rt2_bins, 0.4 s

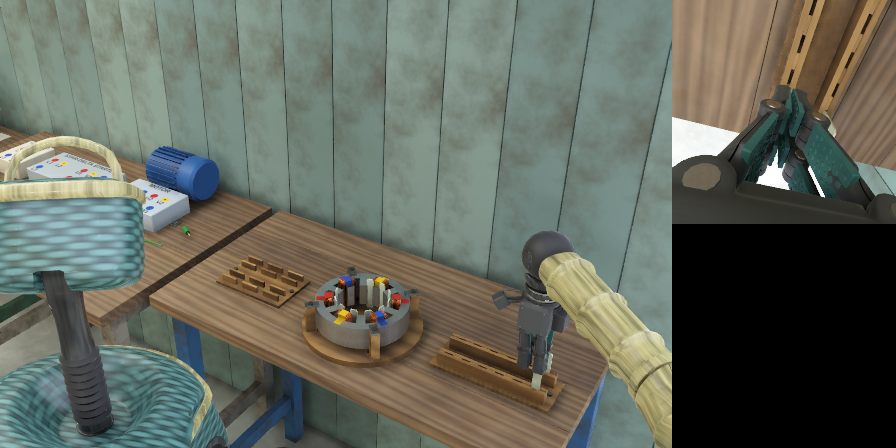R 590 -552 97, 0 0 -100, 93 -37 0, 1. Camera -533 -434 1007, 85 19 -50, 21 -98 -1

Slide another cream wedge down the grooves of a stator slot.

0 132 134 167 127 128 109 255
